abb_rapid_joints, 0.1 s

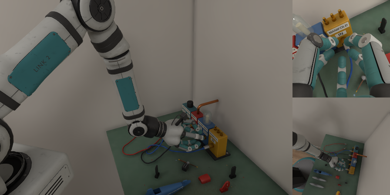R joints 23 54 117 -140 56 -23, 548 -356 110, 45 -77 -46, -46 24 -85, 31, tips 0 -22 147, 21 -7 147, 13 18 147, -14 22 147, -21 -7 147. Torso joints 794. Base. Camera -115 -428 662, 81 33 -48, 32 -94 -9
MoveAbsJ [23.5,53.7,117.4,-140.3,55.8,-22.8], vmax, fine, tool0;
g_MoveTo 31.1;
Set_thumb [0.0,-22.0,146.7];
Set_index [21.3,-7.1,147.0];
Set_middle [12.9,18.1,146.9];
Set_ring [-14.0,22.3,147.5];
Set_little [-21.3,-6.7,146.7];
Set_torso [793.8];
Set_base [0.0,0.0,0.0];

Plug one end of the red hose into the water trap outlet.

MoveAbsJ [15.5,51.9,112.4,-119.2,49.6,-40.9], vmax, fine, tool0;
g_MoveTo 28.6;
Set_thumb [0.0,-21.5,146.3];
Set_index [21.0,-7.1,147.0];
Set_middle [12.7,18.0,146.9];
Set_ring [-13.4,19.1,146.6];
Set_little [-22.0,-6.7,146.4];
Set_base [-0.1,0.1,0.0];
